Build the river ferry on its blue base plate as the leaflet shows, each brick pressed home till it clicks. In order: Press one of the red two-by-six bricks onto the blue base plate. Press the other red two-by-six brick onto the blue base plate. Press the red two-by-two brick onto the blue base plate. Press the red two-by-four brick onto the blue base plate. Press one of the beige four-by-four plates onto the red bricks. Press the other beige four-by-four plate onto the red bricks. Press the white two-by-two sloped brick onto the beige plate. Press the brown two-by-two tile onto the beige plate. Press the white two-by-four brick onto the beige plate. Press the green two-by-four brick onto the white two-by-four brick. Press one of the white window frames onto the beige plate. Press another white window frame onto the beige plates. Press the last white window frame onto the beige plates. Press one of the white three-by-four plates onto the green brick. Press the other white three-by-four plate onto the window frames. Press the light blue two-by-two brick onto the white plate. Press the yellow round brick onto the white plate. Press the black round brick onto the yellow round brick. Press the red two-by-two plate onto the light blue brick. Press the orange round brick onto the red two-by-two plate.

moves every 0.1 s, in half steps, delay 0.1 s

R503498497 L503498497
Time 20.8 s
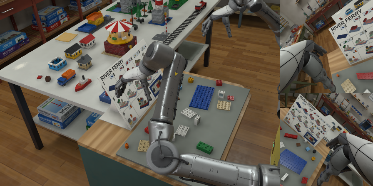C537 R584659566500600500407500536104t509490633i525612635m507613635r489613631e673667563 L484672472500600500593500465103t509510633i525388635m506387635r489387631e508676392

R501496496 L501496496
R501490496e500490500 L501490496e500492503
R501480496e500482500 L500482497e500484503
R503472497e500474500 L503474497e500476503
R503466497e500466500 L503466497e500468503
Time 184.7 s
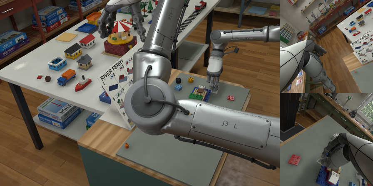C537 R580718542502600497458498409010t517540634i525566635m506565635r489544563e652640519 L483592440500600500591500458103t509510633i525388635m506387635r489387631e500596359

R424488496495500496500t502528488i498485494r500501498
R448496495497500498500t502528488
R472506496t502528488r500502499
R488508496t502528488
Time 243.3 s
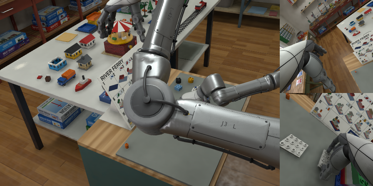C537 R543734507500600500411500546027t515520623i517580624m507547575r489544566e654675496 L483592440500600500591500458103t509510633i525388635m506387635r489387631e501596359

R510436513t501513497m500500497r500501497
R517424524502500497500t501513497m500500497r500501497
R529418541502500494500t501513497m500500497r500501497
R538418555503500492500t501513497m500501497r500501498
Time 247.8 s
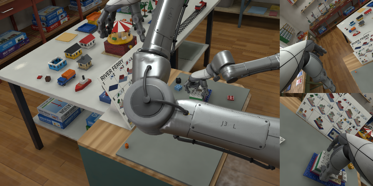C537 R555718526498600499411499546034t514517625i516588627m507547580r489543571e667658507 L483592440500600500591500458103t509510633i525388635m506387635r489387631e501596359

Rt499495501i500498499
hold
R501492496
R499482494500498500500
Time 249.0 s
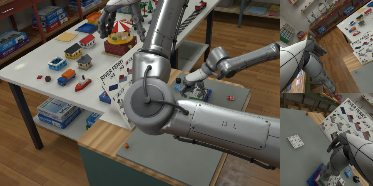C537 R548713514499600500400499501029t514518625i517582625m507547580r489543571e661648514 L483592440500600500591500458103t509510633i525388635m506387635r489387631e500596359

R469504445500442500500t500499500i500501500m500500501
R468506444498442499500t500497498i499505500
R468508444498442499500r500500501
R468510444500440500500
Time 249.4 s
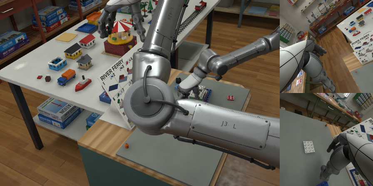C537 R541715503500600500408500461030t514518624i516583624m507547580r490543571e650641519 L483592440500600500591500458103t509510633i525388635m506387635r489387631e501596359

R469514442500442500500
R469516442498442499500
R472520448498448499500
R475520455500454500500
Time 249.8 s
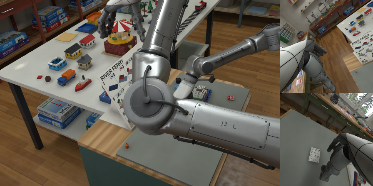C537 R535719492500600500432500427031t514518623i516584624m507547580r490543571e635642519 L483592440500600500591500458103t509510633i525388635m506387635r489387631e500596359

R482522465500466500500
R489520476500476500500
R494518485500486500500
R497514490500494500500
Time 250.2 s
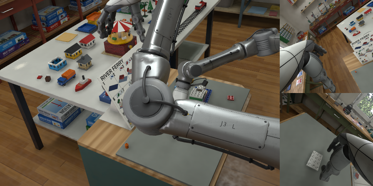C537 R531723486500600500450500413031t514518623i516584624m507547580r490543571e625646515 L483592440500600500591500458103t509510633i525388635m506387635r489387631e501596359

R499508494500498500500
R502502497
hold
hold
R508504493
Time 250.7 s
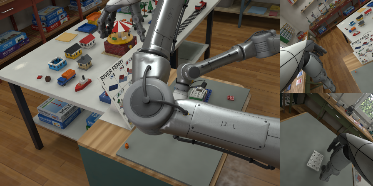C537 R531725485500600500452500412031t514518623i516584624m507547580r490543571e623647514 L483592440500600500591500458103t509510633i525388635m506387635r489387631e501596359

R517512488
R524522486
R527526485
R521528489
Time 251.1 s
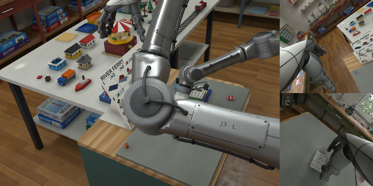C537 R533728484500600500452500412031t514518623i516584624m507547580r490543571e625648514 L483592440500600500591500458103t509510633i525388635m506387635r489387631e501596359

R512524491
R505520494
R502514497
R501508496
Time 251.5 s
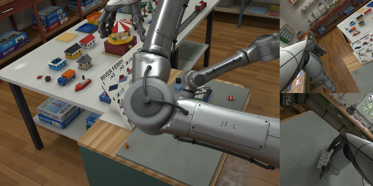C537 R536734482500600500452500412031t514518623i516584624m507547580r490543571e627651513 L483592440500600500591500458103t509510633i525388635m506387635r489387631e501596359

R501506496t500502499i500498499
R502508497t501505499i501494499
R501508498t501508499i501491499
Rt501503500i501495500
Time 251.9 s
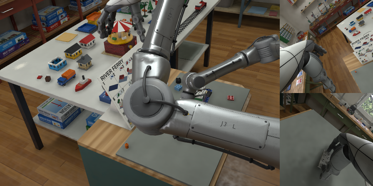C537 R536736482500600500452499412028t515520622i516582623m507547580r490543571e627652512 L483592440500600500591500458103t509510633i525388635m506387635r489387631e501596359

Rt500501500i500497499
Rt500506499i501493498m500500497r500500497
Rt501511498i502489497
R503500500t501512498m500500496r500500497
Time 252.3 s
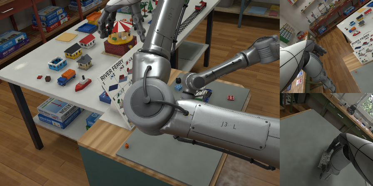C537 R536736482500600500452499412028t515519622i517580623m507547579r490543571e626653512 L483592440500600500591500458103t509510633i525388635m506387635r489387631e501596359

R503490500t501513498i502488497m500500497r500500497
R503478500t501512498m500500497r500500497
R505462507500506500500t501512498m500500497r500500497
R509452515500516500500t501512498m500500497r500500497
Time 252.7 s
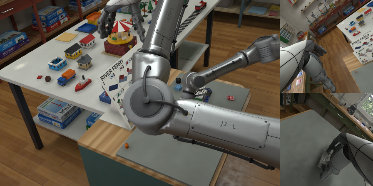C537 R536734482500600500452500412027t515520622i517581623m507547575r490543566e627652513 L483592440500600500591500458103t509510633i525388635m506387635r489387631e501596359

R518446532500528500500t501512497m500500497r500501497
R526442548500540500500t501512497m500500497r500501497e553456526
R530446562500550500500t501512497m500500497
R534454567500554500500t501512498m500501497r499501498
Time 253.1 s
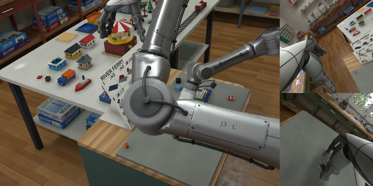C537 R539724489500600500436500423027t515520622i517581623m507547571r490544563e636644518 L483592440500600500591500458103t509510633i525388635m506387635r489387631e501596359

R535460568500556500500t501512498
R534464570500558500500t501512497r500501499
R534470570500558500500t501512497m500501499r500502499
R534476570500558500500t501512497
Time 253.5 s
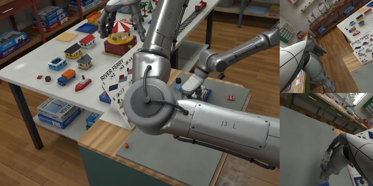C537 R546715504500600500411500454028t515520623i517581623m507548568r489545561e651636521 L483592440500600500591500458103t509510633i525388635m506387635r489387631e501596359

R536480571502558501500
R536484571502558501500
R536488571502558501500
R534492570500558500500
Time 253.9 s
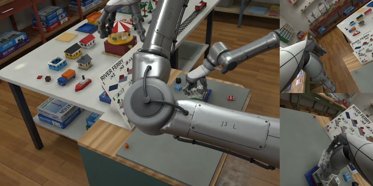C537 R553711519500600499400500494028t515520622i517581623m507549568r489547560e663635519 L483592440500600500591500458103t509510633i525388635m506387635r489387631e500596359

R532500566500554500500
R530506559503548500500
R522514543503536500500
R516520528503524500500
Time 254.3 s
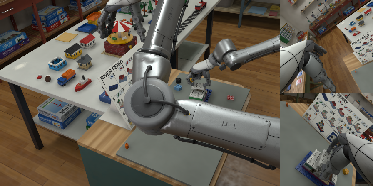C537 R559710534499600499405500532028t515520622i517581623m507549568r489547560e670640516 L483592440500600500591500458103t509510633i525388635m506387635r489387631e500596359

R510522513501514498500
R505518504
R501510498
hold
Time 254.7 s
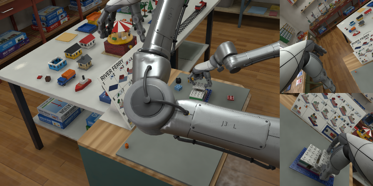C537 R561714538500600499410500543028t515520622i517581623m507549568r489547560e670645513 L483592440500600500591500458103t509510633i525388635m506387635r489387631e500596359

R501498496502500501500
hold
hold
R501502496
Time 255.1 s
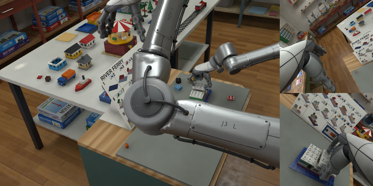C537 R561715538499600500410499543028t515520622i517581623m507549568r489547560e671645513 L483592440500600500591500458103t509510633i525388635m506387635r489387631e500596359

R501506493500502500500
R501506493
R501504493
R501502493
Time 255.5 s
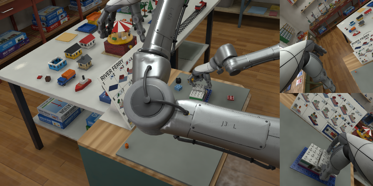C537 R561716537499600500410499544028t515520622i517581623m507549568r489547560e670647512 L483592440500600500591500458103t509510633i525388635m506387635r489387631e500596359

R501500493
R499500494
R501502496
R502500497
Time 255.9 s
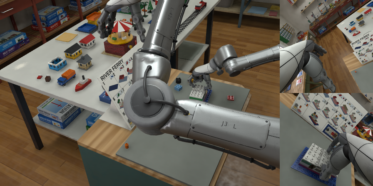C537 R561717537499600500410499544028t515520622i517581623m507549568r489547560e670648512 L483592440500600500591500458103t509510633i525388635m506387635r489387631e500596359

hold
R504498495
hold
hold
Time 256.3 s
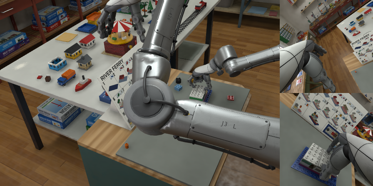C537 R561717536499600500410499544028t515520622i517581623m507549568r489547560e670648512 L483592440500600500591500458103t509510633i525388635m506387635r489387631e500596359

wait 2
R501500498
R501502498
R502508497
R504514498
R506518499
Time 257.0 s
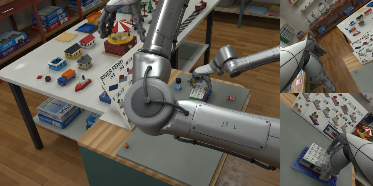C537 R561718536499600500410499544028t515520622i517581623m507549568r489547560e670648512 L483592440500600500591500458103t509510633i525388635m506387635r489387631e500596359

R508522499
R508526499
R511534499t501512499
R513540500t501512499
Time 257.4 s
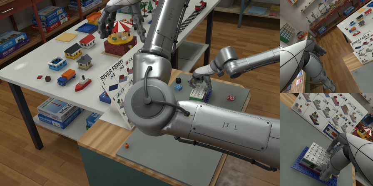C537 R561719536498600500410498544029t515520621i517581622m507549568r489547560e670649511 L483592439500600500591500458103t509510633i525388635m506387635r489387631e501596359

R514546498t501512500
Rt500512500
R513544500t500511501
Rt500510501
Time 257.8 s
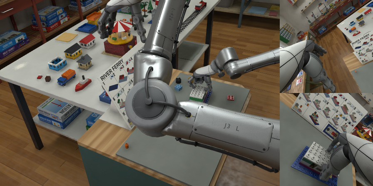C537 R562719536497600500410497544028t515521619i517582621m507549568r489547560e670650511 L483592439500600500591500458103t509510633i525388635m506387635r489387631e501596359

Rt500511501
R511542499t500510501
R508528499t500507502i501490501m500499503r500498503
R504512498t499501504i500497504m500498508r500499505
R501500498t499496505i499503505m500499507r500497508
R500492497t499495504i499505504m500499508r500499506
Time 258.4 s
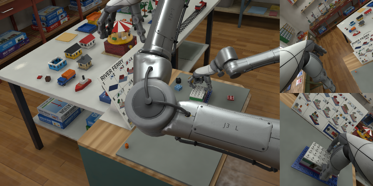C537 R561719536498600500410498544027t515521621i517581622m507547571r489546563e670649511 L483592439500600500591500458103t509510633i525388635m506387635r489387631e501596359

R502494497t499494503i499507503m500500506r500499505
R502496497i499508503r500499504
Rt499493501i500507502
Rt498493502i500501500
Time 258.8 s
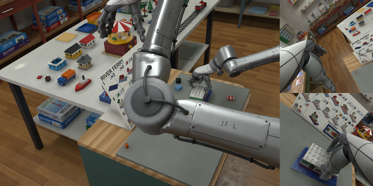C537 R561718536499600499410499544031t514520624i516586627m507547580r489544570e670648512 L483592440500600500591500458103t509510633i525388635m506387635r489387631e501596359

Rt498493501i500498499
Rt499493501
Rt499496500
R500496497t500502500
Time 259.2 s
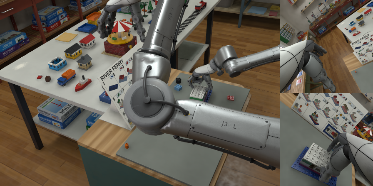C537 R561718536499600499410500544037t513513626i516586627m507547580r489543572e670648512 L483592440500600500591500458103t509510633i525388635m506387635r489387631e501596359

R500490497t500504500
R500482497
R501476498t500502499
R502476497
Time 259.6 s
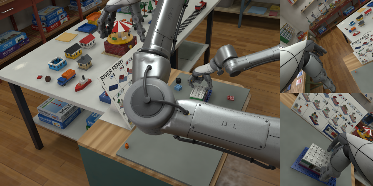C537 R561716536499600500410499544035t514515626i516586626m507547580r489543572e671647512 L483592440500600500591500458103t509510633i525388635m506387635r489387631e500596359

R502478497
R500482497
hold
hold
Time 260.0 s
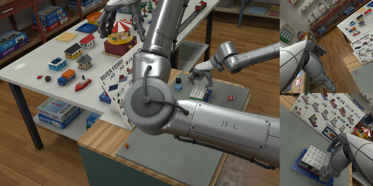C537 R561712536499600500410499544034t514516625i516586626m507547580r489543572e671645513 L483592440500600500591500458103t509510633i525388635m506387635r489387631e500596359

hold
R502496497
hold
Rt500498503i501503503m500500504
Rt498492507i503511508m499504522
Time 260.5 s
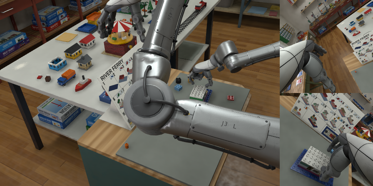C537 R561712536499600500410499544034t514516625i516586626m507547580r489543572e671644513 L483592440500600500591500458103t509510633i525388635m506387635r489387631e500596359

Rt496482509i504520509m498526545
Rt496479506i506520505m499552548
Rt497483501i506510501m501554531
Ri506506499m502534510
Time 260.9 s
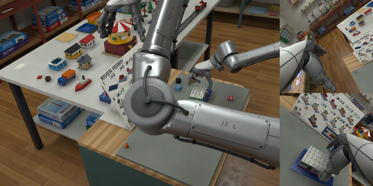C537 R561712536499600499410499544073t510499634i520607636m505570625r489543572e671644513 L483592440500600500591500458103t509510633i525388635m506387635r489387631e500596359

Ri503503499m501521501
hold
Rm500507500
R501498498t500503501i500497501m500498500
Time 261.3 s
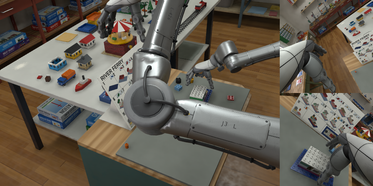C537 R561712536499600499410499544104t509490633i525612635m506611636r489543572e671644513 L483592440500600500591500458103t509510633i525388635m506387635r489387631e500596359

R496498505500502500500t501506501i500493501m500493500
R490496513500504500500t501509501i500490501m500490500
R484494523500508500500t502510500i500490500m500489500
R478494531500510500500t501509500i500490500m500489500
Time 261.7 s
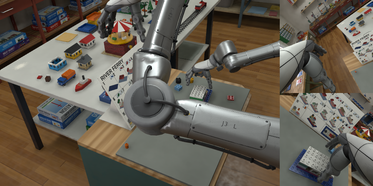C537 R560712538499600499411500545093t510496634i525605636m506606635r489543572e670645513 L483592440500600500591500458103t509510633i525388635m506387635r489387631e500596359

R469496546501514498500t501508500i500490500m500489500
R459496562503518500500t501509500i500490500m500489500
R451502576503522500500t502509500i500491500m500489500
R444512584503524500500t501509500i500490500m500489500
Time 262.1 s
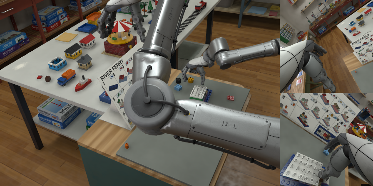C537 R554712548500600499416500554068t511507634i525592636m506592635r489543572e661647514 L483592440500600500591500458103t509510633i525388635m506387635r489387631e500596359

R449522574503522500500t501509500i500495500m500495500
R461530559503518500500t501508500i500495500m500496500
R477532535503512500500t500503500i500496500
R488530519502508501500t501503500
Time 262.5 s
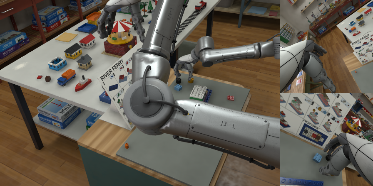C537 R544716564500600499425501566048t513518634i525583636m506582635r489543572e645653514 L483592440500600500591500458103t509510633i525388635m506387635r489387631e500596359

R498524506t500503499i500496499m500497499r500500499
R500516500t500502500i500500499m500499500r500501500
R501508498503500500500
hold
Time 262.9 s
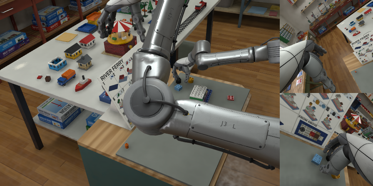C537 R542722567500600499427501568041t514522634i525579635m506579635r489543571e640656512 L483592440500600500591500458103t509510633i525388635m506387635r489387631e500596359

hold
Rr500499500
R501498496
R497504495
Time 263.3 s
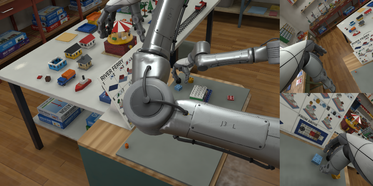C537 R542723567500600500427500568042t514521634i525580635m506580635r489544572e640656512 L483592440500600500591500458103t509510633i525388635m506387635r489387631e500596359

R488510493
R485520493
R485526493
R492526494
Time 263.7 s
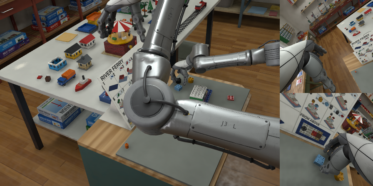C537 R539726566500600500427500568043t514521634i525580635m506580635r489543571e637658510 L483592440500600500591500458103t509510633i525388635m506387635r489387631e500596359

R498522496
R504516498
R502512497
R502508497
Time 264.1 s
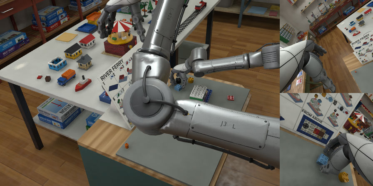C537 R538731566500600500427500568043t514521634i525580635m506580635r489543571e634660509 L483592440500600500591500458103t509510633i525388635m506387635r489387631e500596359

R501506496t500502500m501498500
R500502497t501506500i500496501m501495500
Rt501509500i500493501m500492500
R502498497t502511500i500490500m500490500
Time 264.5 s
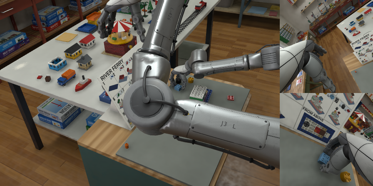C537 R538733566500600500427500568037t514525634i525579636m507577635r489543571e634661508 L483592440500600500591500458103t509510633i525388635m506387635r489387631e500596359

R502498497t501505500i500492500m500495500
Rt500501499i500498499m500498499
Rt501511496i499494498m499494497r500501499
Rt502523493i499490497m499489496r500500497
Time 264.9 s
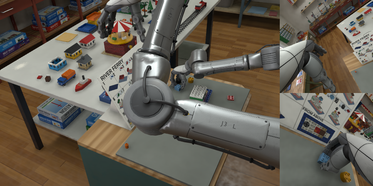C537 R538733566500600500427500568029t515528635i526573636m507573636r489543571e633661508 L483592440500600500591500458103t509510633i525388635m506387635r489387631e500596359

Rt503532489i498486496m499486494
Rt503530490r500500497
R502486497t503530489i498485495r500500497
R502474497t503529489r500500497
